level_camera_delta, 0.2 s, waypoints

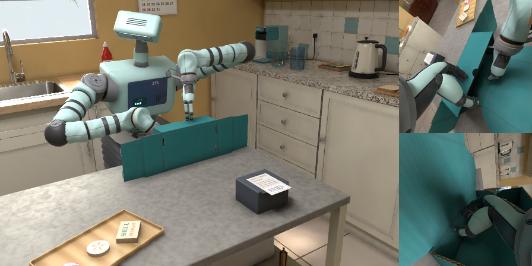R -122 586 1343, 27 88 -39, 80 2 60, 30, tips 13 18 105, 18 59 106, 3 61 105. L -59 429 1394, -4 97 25, -13 -25 96, 53, tips 12 -7 105, 18 -72 106, 3 -72 105. Base. Camera 605, -1 34 94, 100 3 0

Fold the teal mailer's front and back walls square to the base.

R499512500500499503508t500500500i507515500m500499500 L502505497501500500505t500500500i501493500m500498500 B500500500
